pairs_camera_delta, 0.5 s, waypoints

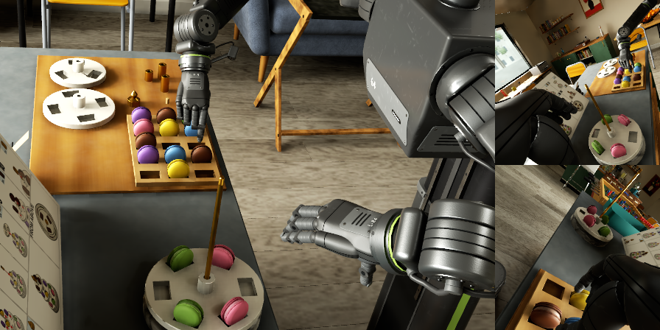R -96 -72 1331, -6 83 56, 4 56 -83, 28, tips 12 11 105, 13 67 105, 5 36 62, -9 34 55, -18 32 50. L 100 100 772, -17 54 82, 74 62 -26, 81, tips 13 10 103, 18 -89 104, 3 -90 105, -11 -90 102, -24 -88 86. Base. Camera 804, 14 -81 -57

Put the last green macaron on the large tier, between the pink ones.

R: position x=-24 y=-73 z=+129 rotation rx=+2.3 ry=-11.3 rz=-1.7 grip=-1 middle middle_x=+0 middle_y=+0 middle_z=+0 ring ring_x=+0 ring_y=+0 ring_z=+0 little little_x=+0 little_y=+0 little_z=+0 | L: position x=+0 y=+0 z=+0 rotation rx=-0.1 ry=+0.0 rz=+0.0 | base forward=+0 left=+0 turn_left=+0.0
